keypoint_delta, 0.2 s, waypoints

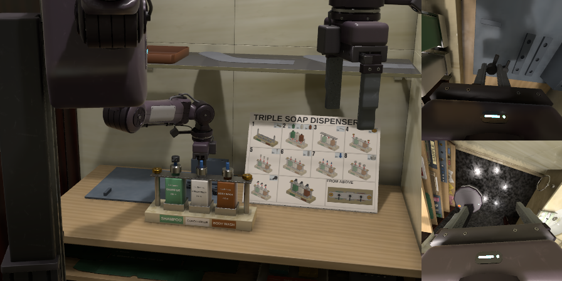R 189 183 791, 0 100 0, 16 0 -99, 110. L -22 632 1794, 2 100 2, 11 -2 99, 23. Base. Camera 721, 0 28 96, 100 -1 0

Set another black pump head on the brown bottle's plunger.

R500500500500500500500500500 L506490485494499498507499507 B500500500
